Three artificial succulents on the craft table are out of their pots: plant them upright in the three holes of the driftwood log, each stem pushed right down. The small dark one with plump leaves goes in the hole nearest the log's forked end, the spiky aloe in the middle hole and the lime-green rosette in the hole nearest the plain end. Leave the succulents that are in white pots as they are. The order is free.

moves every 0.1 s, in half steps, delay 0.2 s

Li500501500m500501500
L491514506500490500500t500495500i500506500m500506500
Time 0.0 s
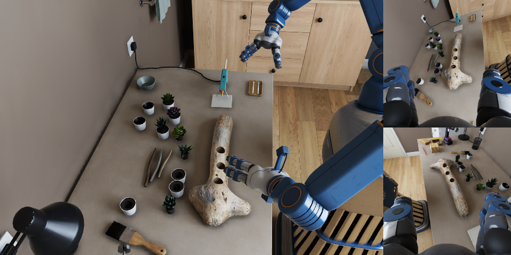C544 R561674519461559429412501548114t500428616i515570617m485570617e638595533 L536666377475551582594535506115t500572616i515429617m485429617e608594357

L474534519501474498500t500488500i500512500m500512500
L463546526503466497500t500488500i500512500m500512500
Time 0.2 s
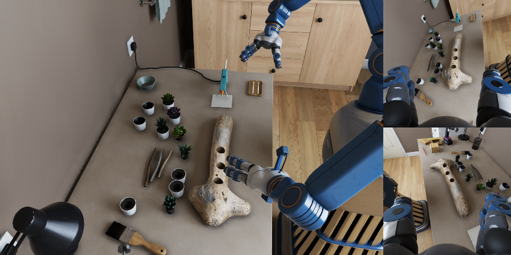C544 R561674519461559429412501548114t500428616i515570617m485570617e638595533 L536666377474551582593535507115t500572616i515430617m485430617e608594357

L461550526503464497500t500489499i500511499m500511499
L463550526503462495500t500490499i500511499m500511499
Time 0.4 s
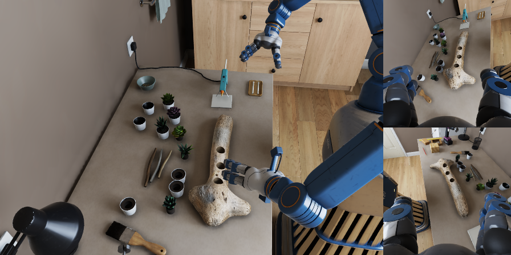C544 R561674519461559429412501548114t500428616i515570617m485570617e638595533 L532671379466551579592534518105t500565617i515437618m485437618e607594357

R502498500 L463550526503462495500t500489500i500511500m500511500
L463550526503462497500t500488500i500511500m500511500
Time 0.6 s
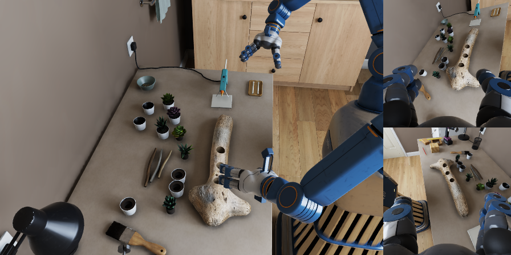C544 R561674519461559429412501548114t500428616i515570617m485570617e638595533 L528677382456550574589532531093t500559616i515444618m485444618e606595357

L463552526503462497500t500496500i500503500m500503500
L463552526503462495500t500489499i500510499m500510499
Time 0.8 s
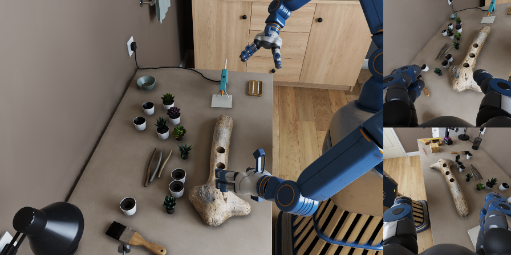C544 R561674519461559429412501548114t500428616i515570617m485570617e638595533 L523682385447550568584530544081t500553616i515450617m485450617e604596357

L461550526503462495500t500497500i500504500m500504500
L461550526501462498500t500492500i500506500m500506500
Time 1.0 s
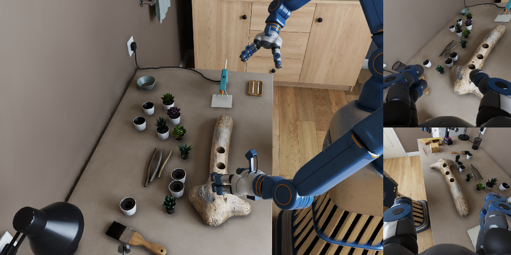C544 R561674519461559429412501548114t500428616i515570617m485570617e638595533 L519688388438550560578528556073t500549616i515453617m485453617e601599357

L463550526501462498500t500500501i500500501m500500501
L464552528503462495500t500501500i500499500m500499500
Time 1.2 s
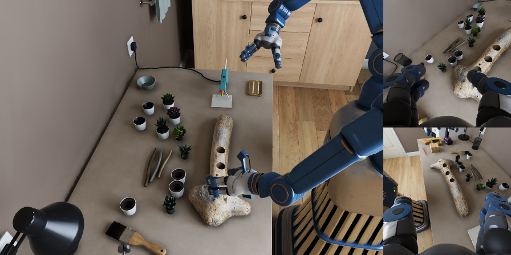C544 R561674519461559429412501548114t500428616i515570617m485570617e638595533 L515693391431551552569526567065t500545616i515457617m485457617e597601358

L461552526503460495500t500502500
L461550526501462498500
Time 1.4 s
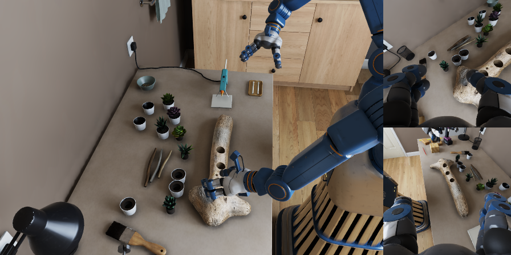C544 R561674519461559429412501548114t500428616i515570617m485570617e639595533 L511699394425551542560524577063t500543616i515457617m485457617e592605361

L465548525501464496500e447528585
L472548521501466496500e450522632
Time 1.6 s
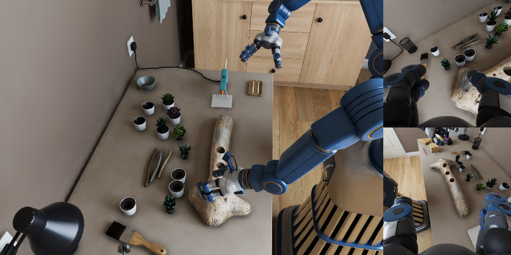C544 R561674519461559429412501548114t500428616i515570617m485570617e639595533 L507705397421552532548522585066t500545616i515457617m485457617e586608367

L477538516501474498500e460520681
L481526513500480498500e480532709
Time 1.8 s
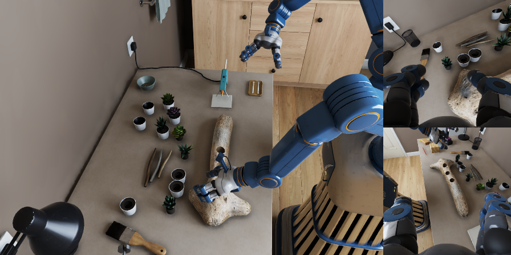C544 R561674519461559429412501548114t500428616i515570617m485570617e639595533 L503711400419554522537520591066t500545616i515456617m485456617e580611375

L482518511500480500500e499560721
L478512510500480502500e521594719
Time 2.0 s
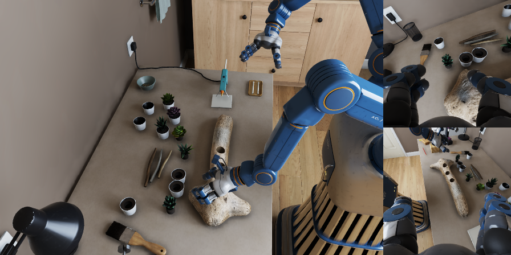C544 R561674519461559429412501548114t500428616i515570617m485570617e639595533 L501715401418555515530519593066t500545616i515456617m485456617e576613394

L475510514500482502500e538628697
L474512519500482502500e549638655
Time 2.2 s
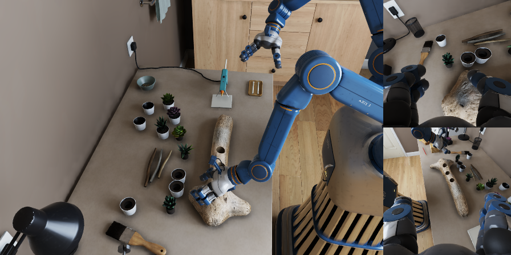C544 R561674519461559429412501548114t500428616i515570617m485570617e638595533 L499718402418556509523518596066t500545616i515456617m485456617e575619417

L476516518500482502500e546618604
L483512515500486502500e530576554
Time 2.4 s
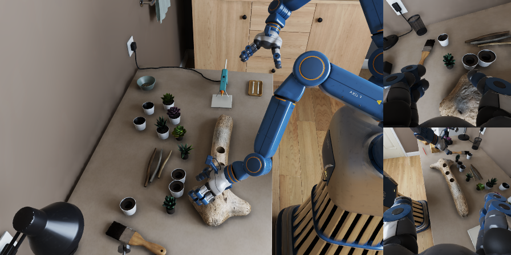C544 R561674519461559429412501548114t500428616i515570617m485570617e638595533 L497720404417556504517518597066t500545616i515456617m485456617e579633438

L491506506
L499502502498496500500
